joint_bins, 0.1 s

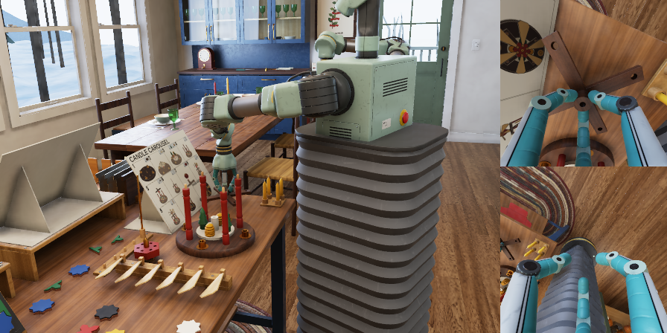R joints 114 69 -99 120 -117 120 -15, 389 -352 355, 0 0 -100, -90 -43 0, 44, tips 0 -30 146, 26 15 147, -26 15 147. L joints 80 8 -112 61 -109 76 -73, 575 48 64, 0 0 -100, -29 -96 0, 20, tips 0 17 146, 16 -9 146, -16 -10 147. Torso joints 486. Base. Camera -618 1187 672, 65 -70 -30, -74 -67 -3

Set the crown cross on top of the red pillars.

128 128 128 128 128 128 128 79 128 128 128 128 128 128 128 128 128 137 131 129 136 131 134 128 9 128 127 127 126 129 127 130 129 127 128 128 128 128
